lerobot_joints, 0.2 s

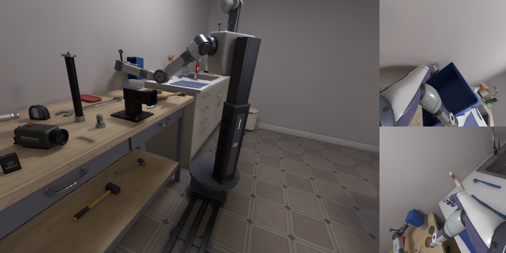R joints 58 42 -21 121 -102 75 -84, 508 -92 1326, -1 94 -34, 98 -6 -21, 96, tips 15 -12 123, 21 106 124, 4 106 125, -13 107 122, -28 104 102. L joints 32 35 34 55 87 -78 14, 622 519 1085, 38 -92 -8, -92 -39 8, 96, tips 15 22 119, 21 -112 120, 4 -109 125, -13 -109 120, -28 -103 103. Torso joints 772. Base. Camera -944 962 1229, 76 -52 -39, -54 -84 8
{"right_j1.pos": 58.1, "right_j2.pos": 41.8, "right_j3.pos": -20.7, "right_j4.pos": 120.5, "right_j5.pos": -102.1, "right_j6.pos": 75.1, "right_j7.pos": -83.7, "right_grip.pos": 100, "right_thumb_x.pos": 14.9, "right_thumb_y.pos": -12.0, "right_thumb_z.pos": 123.1, "right_index_x.pos": 21.1, "right_index_y.pos": 105.6, "right_index_z.pos": 124.2, "right_middle_x.pos": 3.9, "right_middle_y.pos": 106.3, "right_middle_z.pos": 125.3, "right_ring_x.pos": -12.6, "right_ring_y.pos": 106.7, "right_ring_z.pos": 121.6, "right_little_x.pos": -28.1, "right_little_y.pos": 104.4, "right_little_z.pos": 102.2, "left_j1.pos": 32.2, "left_j2.pos": 35.2, "left_j3.pos": 33.6, "left_j4.pos": 55.3, "left_j5.pos": 87.4, "left_j6.pos": -77.5, "left_j7.pos": 13.9, "left_grip.pos": 100, "left_thumb_x.pos": 15.3, "left_thumb_y.pos": 21.6, "left_thumb_z.pos": 118.7, "left_index_x.pos": 20.7, "left_index_y.pos": -111.5, "left_index_z.pos": 120.4, "left_middle_x.pos": 3.8, "left_middle_y.pos": -109.1, "left_middle_z.pos": 124.5, "left_ring_x.pos": -13.0, "left_ring_y.pos": -109.2, "left_ring_z.pos": 120.4, "left_little_x.pos": -28.0, "left_little_y.pos": -102.9, "left_little_z.pos": 102.9, "t1.pos": 771.6, "forward.pos": 0.0, "left.pos": 0.0, "turn_left.pos": 0.0}

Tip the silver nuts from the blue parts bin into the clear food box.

{"right_j1.pos": 58.0, "right_j2.pos": 41.9, "right_j3.pos": -20.6, "right_j4.pos": 120.6, "right_j5.pos": -102.0, "right_j6.pos": 75.1, "right_j7.pos": -83.7, "right_grip.pos": 100, "right_thumb_x.pos": 14.9, "right_thumb_y.pos": -12.0, "right_thumb_z.pos": 123.1, "right_index_x.pos": 21.1, "right_index_y.pos": 105.6, "right_index_z.pos": 124.3, "right_middle_x.pos": 3.9, "right_middle_y.pos": 106.3, "right_middle_z.pos": 125.3, "right_ring_x.pos": -12.6, "right_ring_y.pos": 106.7, "right_ring_z.pos": 121.6, "right_little_x.pos": -28.1, "right_little_y.pos": 104.4, "right_little_z.pos": 102.2, "left_j1.pos": 31.5, "left_j2.pos": 34.2, "left_j3.pos": 36.1, "left_j4.pos": 54.4, "left_j5.pos": 89.6, "left_j6.pos": -77.4, "left_j7.pos": 13.1, "left_grip.pos": 100, "left_thumb_x.pos": 10.8, "left_thumb_y.pos": -0.2, "left_thumb_z.pos": 123.6, "left_index_x.pos": 19.6, "left_index_y.pos": -94.2, "left_index_z.pos": 125.4, "left_middle_x.pos": 6.5, "left_middle_y.pos": -93.1, "left_middle_z.pos": 126.4, "left_ring_x.pos": -11.4, "left_ring_y.pos": -97.1, "left_ring_z.pos": 123.0, "left_little_x.pos": -28.0, "left_little_y.pos": -101.5, "left_little_z.pos": 103.7, "t1.pos": 771.7, "forward.pos": 0.0, "left.pos": 0.0, "turn_left.pos": 0.0}
